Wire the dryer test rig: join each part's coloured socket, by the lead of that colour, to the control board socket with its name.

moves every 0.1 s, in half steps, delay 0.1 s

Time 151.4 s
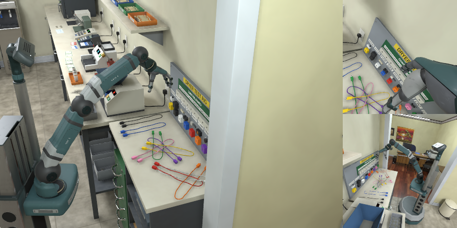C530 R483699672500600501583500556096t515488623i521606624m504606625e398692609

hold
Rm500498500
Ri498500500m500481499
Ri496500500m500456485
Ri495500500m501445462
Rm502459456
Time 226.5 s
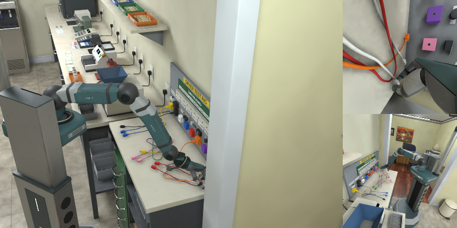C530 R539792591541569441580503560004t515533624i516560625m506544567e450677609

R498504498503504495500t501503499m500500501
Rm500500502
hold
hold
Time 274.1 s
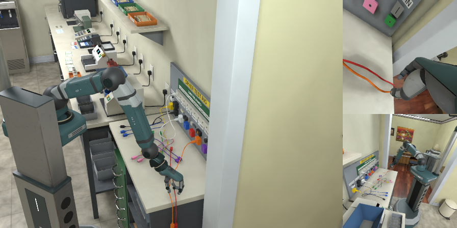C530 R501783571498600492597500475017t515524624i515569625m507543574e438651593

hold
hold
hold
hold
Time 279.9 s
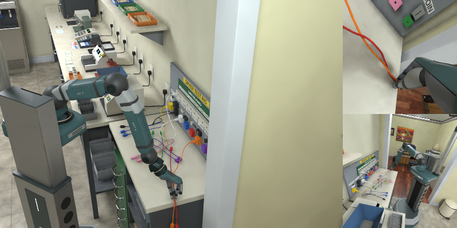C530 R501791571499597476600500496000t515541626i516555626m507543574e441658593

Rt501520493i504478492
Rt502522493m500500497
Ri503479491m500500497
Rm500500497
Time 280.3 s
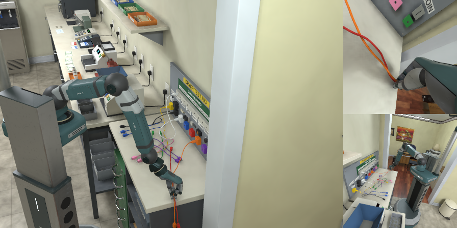C530 R501791571499597476600500496000t515542626i516555626m507543571e441658593

Rm500500497
Rm500500497
Rm500500497
Rm500500497
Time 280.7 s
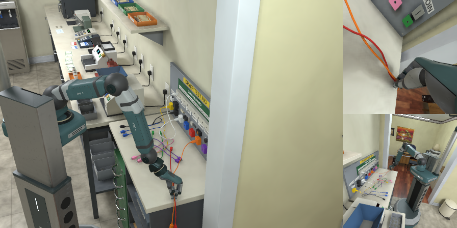C530 R501791571499597476600500496000t516543626i517555627m507543567e441658593

Rm500500497
hold
R500500502m500501498
R501486504
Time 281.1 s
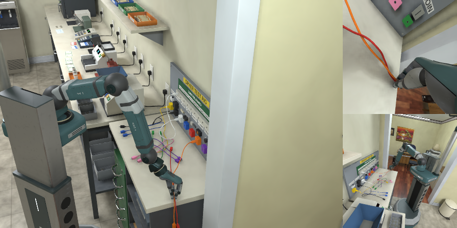C530 R501791571499597476600500496000t516543626i517555627m507544564e441657593

R503466506m500501499
R503446506502500500500t500514495i502482493
R503436508t500510496i501486495
R505432507
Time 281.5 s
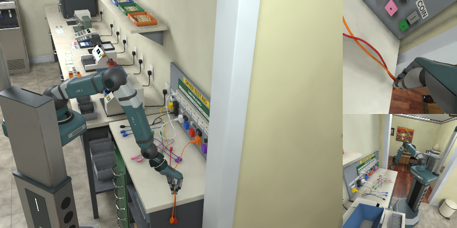C530 R502781572499597476600500496000t517542626i519555627m507545563e438649595

R503434510
R502434512502500500500m500500501
R498434516502498500500
R495436523500496502500
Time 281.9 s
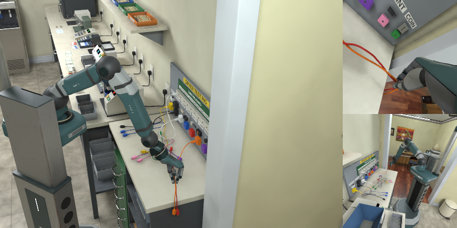C530 R502767575500597477600500497000t516541625i517554626m507545563e432638598

R492440529500494502500
R491442536500494500500t500512496i501486495
R484448543500494500500t501515495i502484494
R477462548500492500500t501516495i503482494m500500499
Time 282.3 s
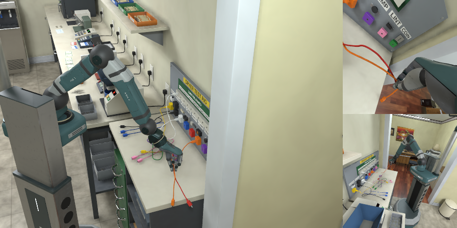C530 R500756581500597477600500500000t515541626i516555626m507545564e427630602

R472480553500492500500t501515495i503484494
R465502552500492500500t500512496i501486495
R461520550500492502500
R462532546500492502500m500500501
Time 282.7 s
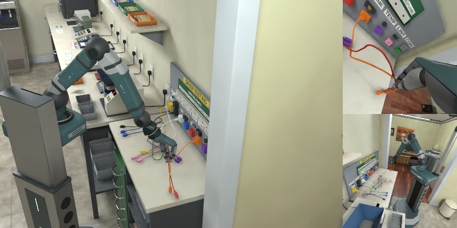C530 R493753592502597477600500507000t515541626i516555626m507545563e422624607

R464538544500492500500
R465544540500494500500
R467550537500494500500
R471552533500494500500
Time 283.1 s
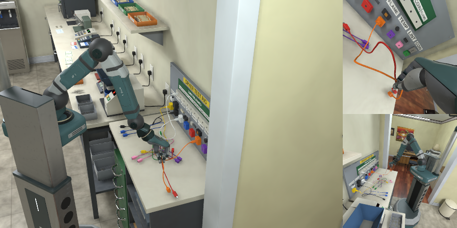C530 R485763601503597477599500513000t515540626i516555626m507545564e426628611

R472556530500494500500
R474558530500494500500
R476558528500494500500
R476558528500494500500
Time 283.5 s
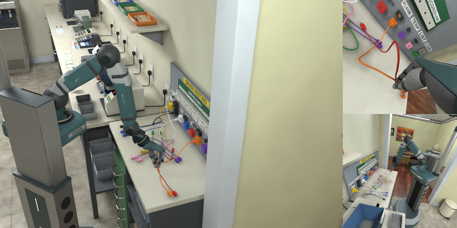C530 R480775607504597477599500517000t515540626i516555626m507545564e434636612

R476556528500494500500
R478554526500494500500
R481546523
R484534517500496500500
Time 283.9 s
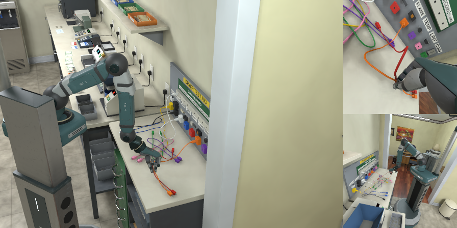C530 R475786613505597478598500521000t515540626i516555626m507545564e441646615

R489522510
hold
hold
hold
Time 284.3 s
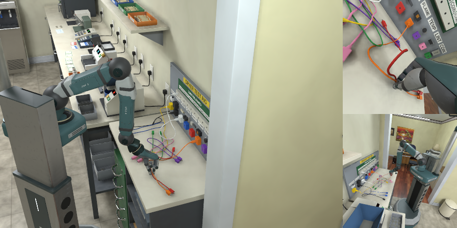C530 R474789614505597478597500522000t515540626i516555626m507545564e442649615

R500500502
hold
hold
hold
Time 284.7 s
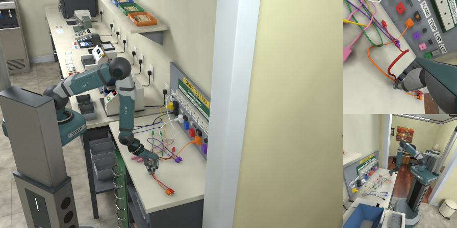C530 R474789614505597478597500522000t515540626i516555626m507545564e442649616

hold
Rt501508498i502490497m500500502
Rt500498499i500501499m500499506
Rt500489499i499509499m500499509
Rt500487499i499511499m500499508
Rt500489499i499511499m500500502
Rt500495500i499505500m499500502
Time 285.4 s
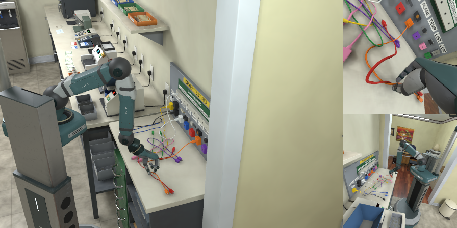C530 R474789614505597478597500522005t515532625i516561625m507543572e442649616

Ri500501500
R500498500
R500486500
R500468502
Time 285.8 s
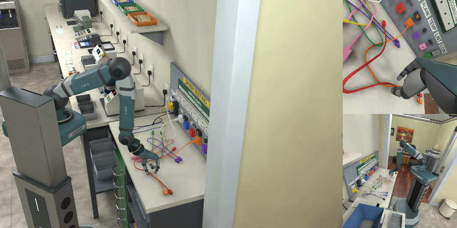C530 R474789614505597478597500522013t515527625i515566625m506543574e442649616

R508448511506504499500
R518432524512510498500
R531428542520516499500
R541432559528522498500
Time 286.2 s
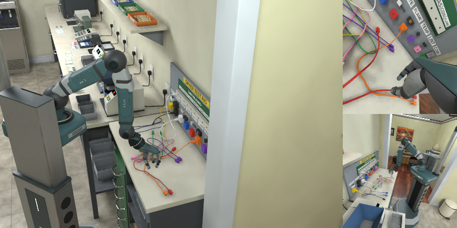C530 R476777618505599484598498518012t515527625i515566625m506543574e434636619

R551448573532524495500
R557466581534522497500
R559484584532522499500
R559494586532522499500
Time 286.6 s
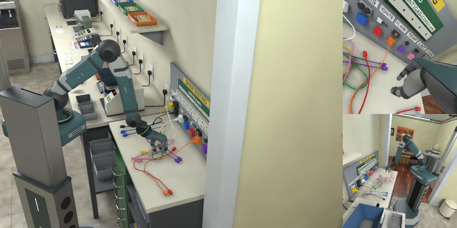C530 R487767634506600506600494500012t515527625i515566625m506543574e431633626

R560506588534522499500
R560514588534522499500
R555524581532520499500
R547534572529520502500
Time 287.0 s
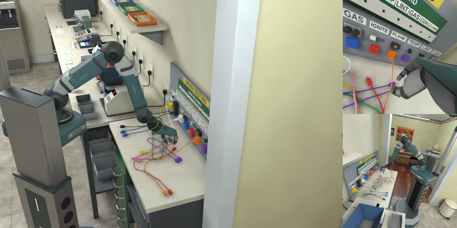C530 R499768651509596526599496484012t515527625i515566625m506543574e434638633

R534542552522514501500
R519548530512508500500
R508540513506504499500
R502528502
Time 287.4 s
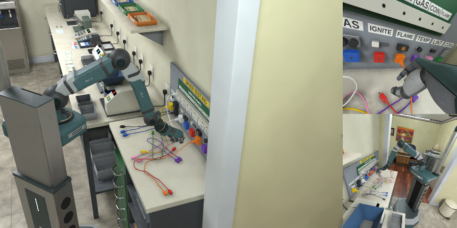C530 R507778663511591540596500473012t515527625i515566625m506543574e441650639

R500516498
R500508498
R500504500
hold
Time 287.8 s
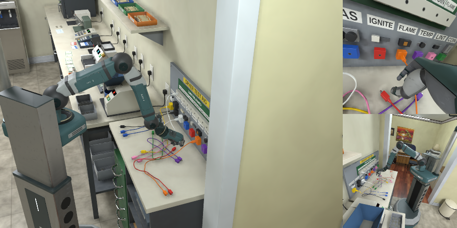C530 R507781663512591541596500473012t515527625i515566625m506543574e442653639

hold
R496504501504504497500
R490508503510508497500
R487512508513510494500
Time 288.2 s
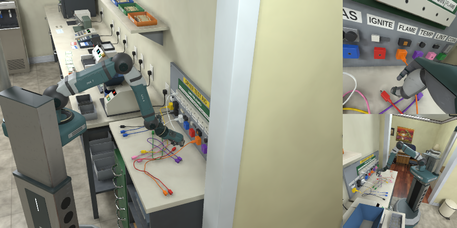C530 R507781663513590542596500472012t515527625i515566625m506543574e442653639

R487516508517512493500
R485518508519514491500
R483518511521514491500
R485518510521512493500
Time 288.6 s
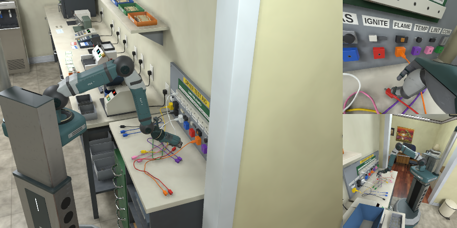C530 R504784665521584551593499464012t515527625i515566625m506543574e443657640

R485520508517510493500
R489522506515508494500
R493526505512506496500
R496524503
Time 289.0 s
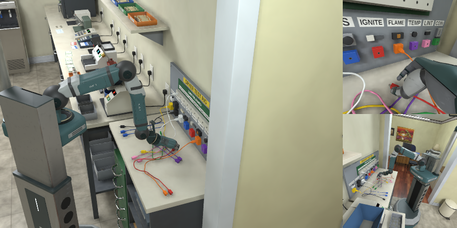C530 R501789667530574560590500456012t515527625i515566625m506543574e446666643

R498518500
R500508500
R500504500500500500500
hold
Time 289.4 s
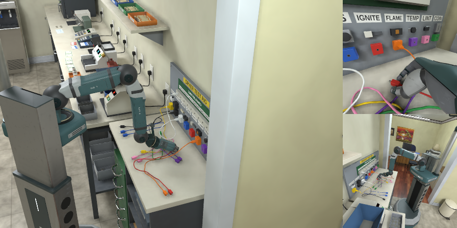C530 R501792668531573561589500455012t516528625i515566625m506543574e446668643

hold
Rt499506499i500496500
Rt499506500
R500504498i500495500
R500504498t499504500i500495500
Rt498505500i500495500
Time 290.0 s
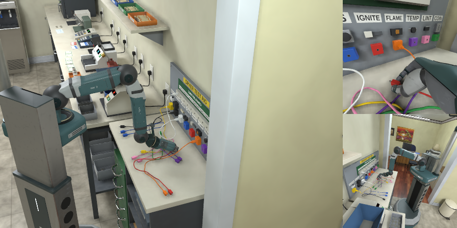C530 R501792668531573561589500455005t517533625i516562626m506543574e446668643

Rt498506500i500495500
Rt499506498i501494498
Rt500515494i502485494m500500497
Rt501524489i504477489
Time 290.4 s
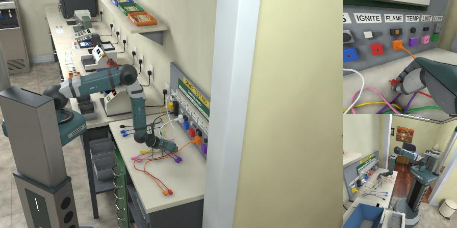C530 R501792668531573561589500455002t517534625i516559626m506543574e446668643

Rt501526489i504476489m500500497
Rt501526489i503476489m500500497
Rm501500497
Rm501500497
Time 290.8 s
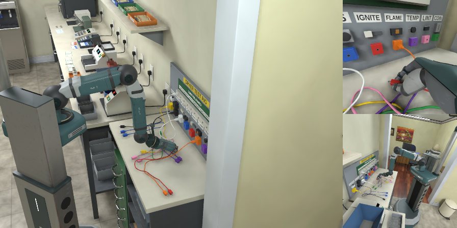C530 R501792668531573561589500455000t517536624i519558625m506544570e446668643

hold
Rm500500497
R500500498
R500486498
